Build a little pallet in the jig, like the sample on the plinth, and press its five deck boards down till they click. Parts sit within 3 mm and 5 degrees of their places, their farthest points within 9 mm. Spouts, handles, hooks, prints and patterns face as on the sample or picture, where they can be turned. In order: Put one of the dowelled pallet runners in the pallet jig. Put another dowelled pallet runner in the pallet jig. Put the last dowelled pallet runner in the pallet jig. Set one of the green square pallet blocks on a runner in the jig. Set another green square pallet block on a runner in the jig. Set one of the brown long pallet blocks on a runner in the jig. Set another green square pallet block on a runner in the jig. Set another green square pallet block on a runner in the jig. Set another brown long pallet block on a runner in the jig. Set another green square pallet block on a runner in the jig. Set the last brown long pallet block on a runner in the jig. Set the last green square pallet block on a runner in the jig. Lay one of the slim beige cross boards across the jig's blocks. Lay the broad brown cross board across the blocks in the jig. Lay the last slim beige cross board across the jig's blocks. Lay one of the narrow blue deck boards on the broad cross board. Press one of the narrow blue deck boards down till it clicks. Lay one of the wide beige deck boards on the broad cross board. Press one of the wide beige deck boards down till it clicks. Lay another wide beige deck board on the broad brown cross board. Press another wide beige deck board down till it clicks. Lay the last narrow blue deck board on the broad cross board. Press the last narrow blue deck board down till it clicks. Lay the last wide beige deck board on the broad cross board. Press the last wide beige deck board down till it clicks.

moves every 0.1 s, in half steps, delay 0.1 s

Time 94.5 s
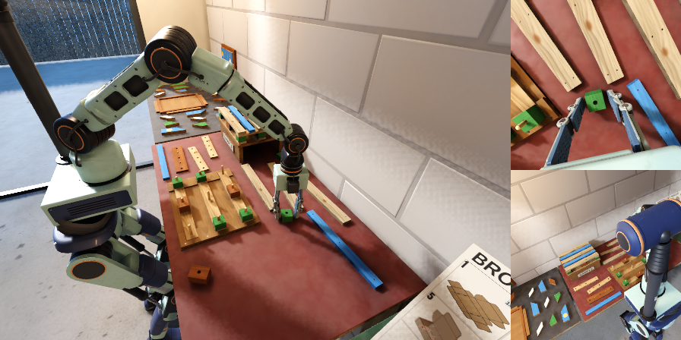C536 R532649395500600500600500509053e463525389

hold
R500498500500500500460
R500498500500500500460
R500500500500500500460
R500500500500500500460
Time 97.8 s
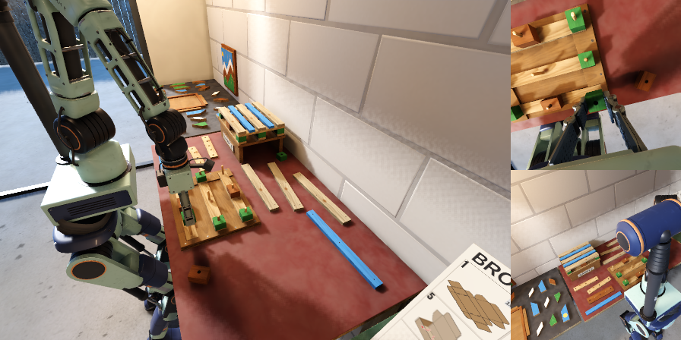C536 R456630374500600500540500408035e410487394

hold
R499514502
R497526501
R496526500
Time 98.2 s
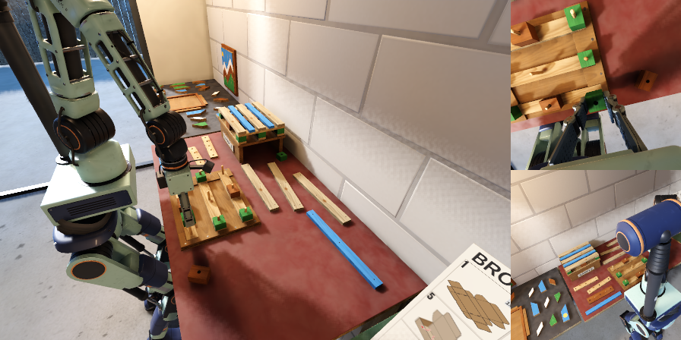C536 R455632375500600500540500408035e411488394

R496522500497502501500
R497526501
R500532500
R500542500
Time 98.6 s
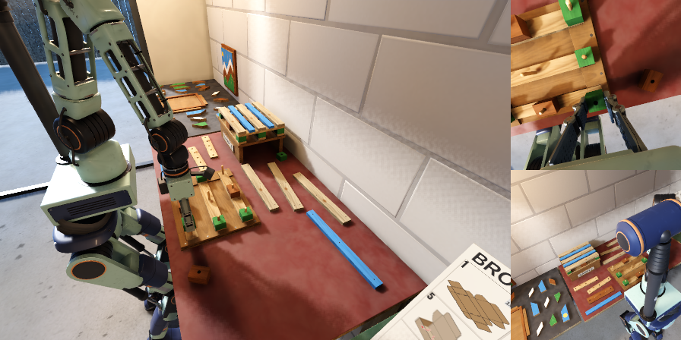C536 R455637374500600499540499408035e417489392

R499550502
R499546502
R499534502
R499520502
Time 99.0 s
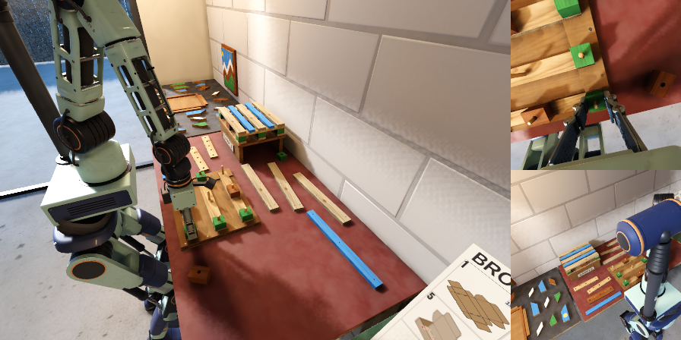C536 R455646374500600499540499408035e425493389

hold
R499514502
hold
R499512502500500500510
R499506502
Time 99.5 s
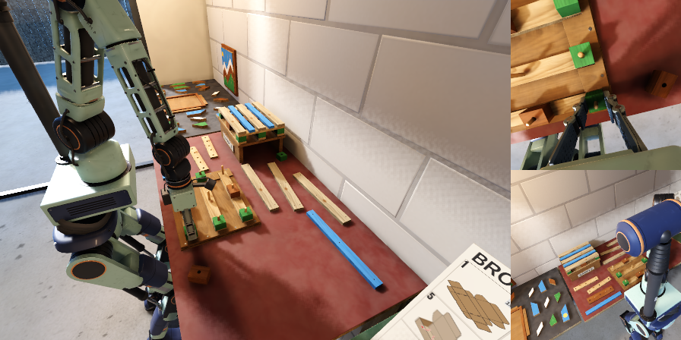C536 R455646374500600499540499408035e426494388

R500498500
R501492498
R501492498
R502476501
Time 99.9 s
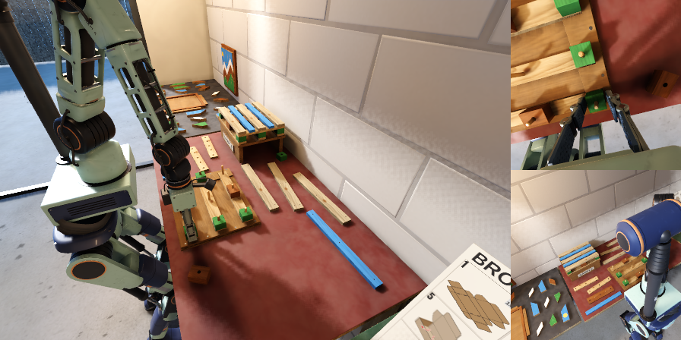C536 R455646375500600499540499408045e426494388

R501452498
R506430487500510500500
R513420471502522501513
R522440444502530501500
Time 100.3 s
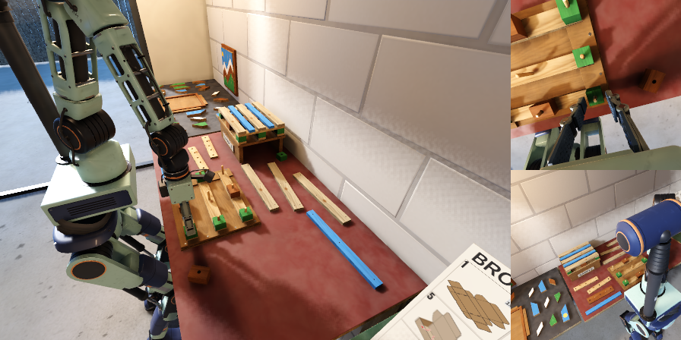C536 R455636373500600499537499407045e417490392

R533466420500534500500
R537488409500536500500
R536500407500536500500
R535518410500534500500
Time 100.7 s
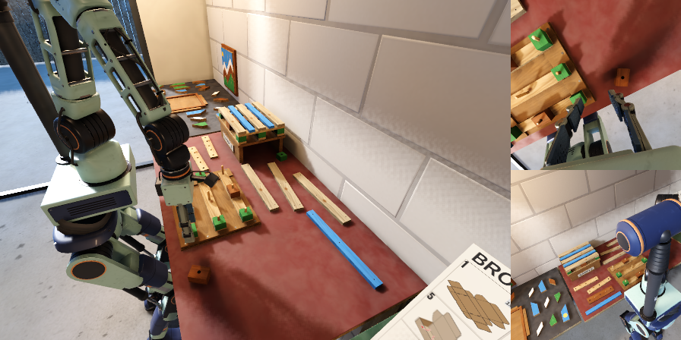C536 R462627358500600500513500401058e415489389

R533536420500532500500e554534447
R521546448500528500500e546532455
R508546477499520497500
R502528495499510497500
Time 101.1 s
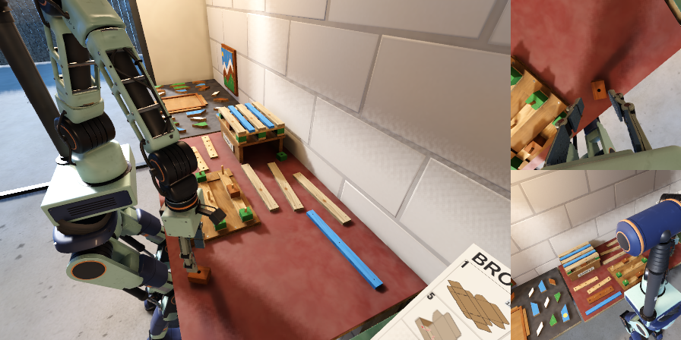C536 R468634342499600501489501401058e426496379

hold
R500500500498500499500
hold
hold
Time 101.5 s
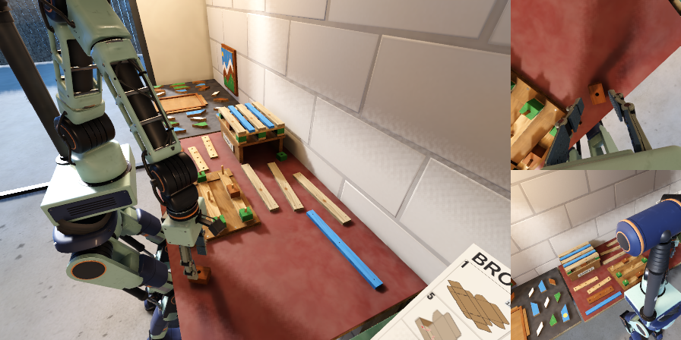C536 R468637341500600500485500401058e428498377

R498518499
R498536499
R498546499
R498548499
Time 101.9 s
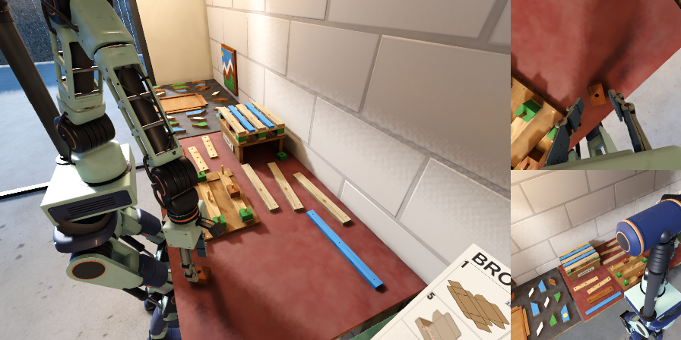C536 R468641341500600500485500401058e431499376

R500538500
R500524500
R500510500
R500504500
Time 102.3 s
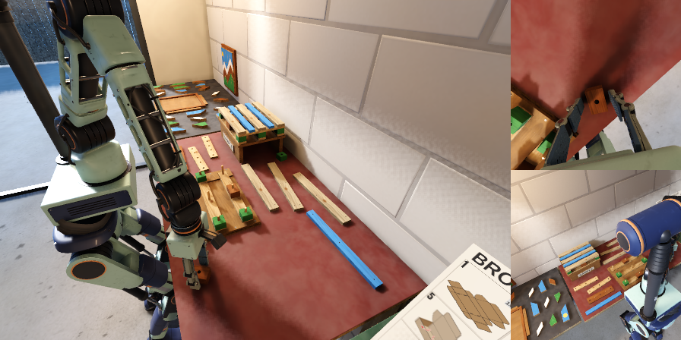C536 R468649341500600500485500401058e435504372

hold
R500500500500500500460
R500500500500500500460
R500500500500500500460
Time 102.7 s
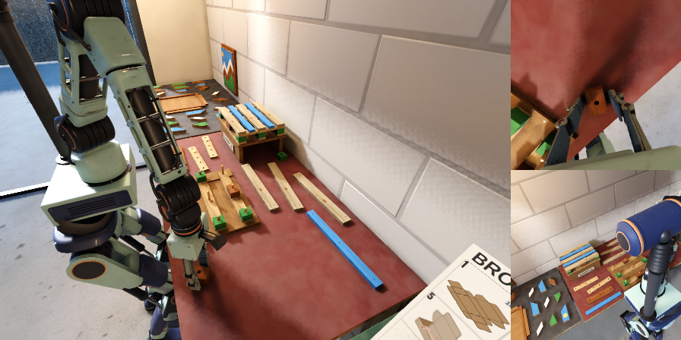C536 R468650341500600500485500401055e435504372

R500500500500500500460
R500500500500500500490
R500500500500500500490
R499496502500500500490
